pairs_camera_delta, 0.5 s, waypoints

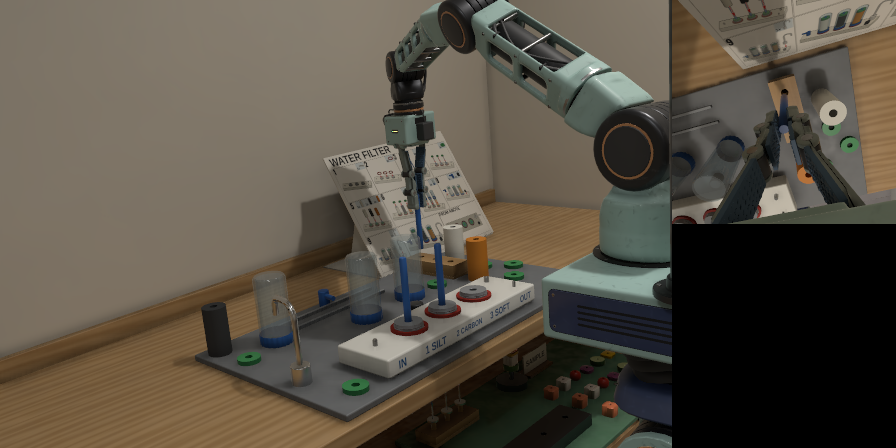R 172 -54 1582, 11 97 23, 73 -23 64, 11. Base. Camera 1353, -11 -97 -22

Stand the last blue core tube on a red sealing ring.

position x=+36 y=+21 z=-196 rotation rx=+0.1 ry=-0.1 rz=-0.1 grip=-3 | base forward=+0 left=+0 turn_left=+0.0
